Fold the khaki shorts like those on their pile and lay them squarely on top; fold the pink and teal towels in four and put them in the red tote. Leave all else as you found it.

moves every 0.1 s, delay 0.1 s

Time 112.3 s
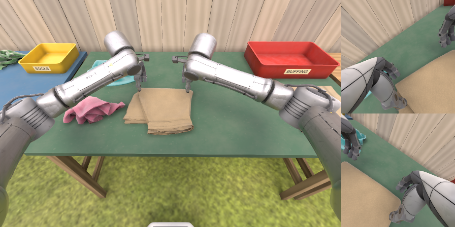C549 R521618398492599489502511599064t512510634i525591636m507591635r489591631e594581323 L470618400508599488497488401064t512489634i525409635m507409635r488409632e404587319 E500549

R500523501 L501523502
R500517500 L501517500
R501508499 L500509499
hold
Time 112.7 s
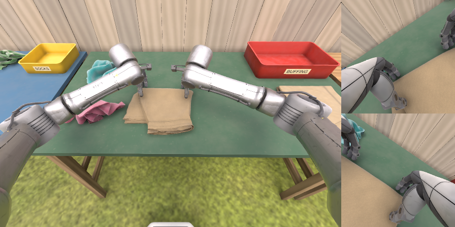C549 R521627399492599489502511599064t512510634i525591636m507591635r489591631e593585322 L470627401508599489498489401064t512489634i525409635m507409635r488409632e405591317 E500549

L500499498500500500500
hold
R500499499
hold
R500500499 L500500499
R500502499 L500501499
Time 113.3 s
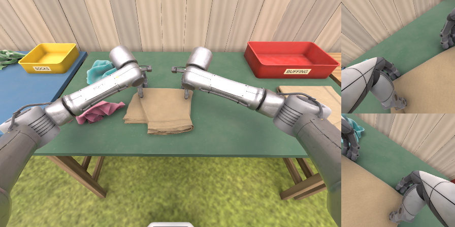C549 R521628399492599490502510599064t512510634i525591636m507591635r489591631e594585322 L470628401508599489498489401064t512489634i525409635m507409635r488409632e405591317 E500549

R500503499 L501502499
R500503498 L501502499
R500503498
R499503498 L500500498
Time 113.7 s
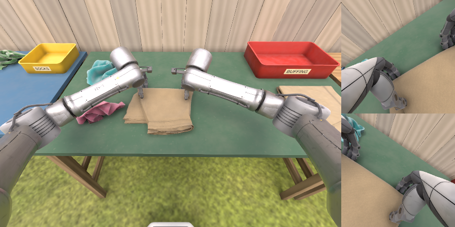C549 R521629399492599490502511599064t512510634i525591636m507591635r489591631e593586321 L470629401508599489498489401064t512489634i525409635m507409635r488409632e405592317 E500549

R499503499 L500500498
R500503499 L500501499
R500503499 L500501499
R500503498i500500499 L500502499
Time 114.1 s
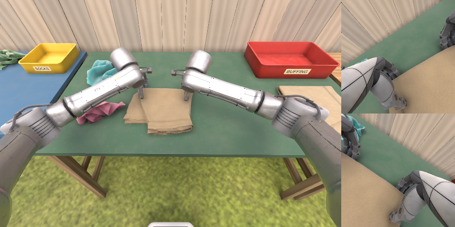C549 R521631399492599490502510599064t512510634i525591636m507591635r489591631e593587321 L470630401508599489498489401064t512489634i525409635m507409635r488409632e405592317 E500549

R500503498 L500503499
L501503499
hold
Rt500501500 L500502499
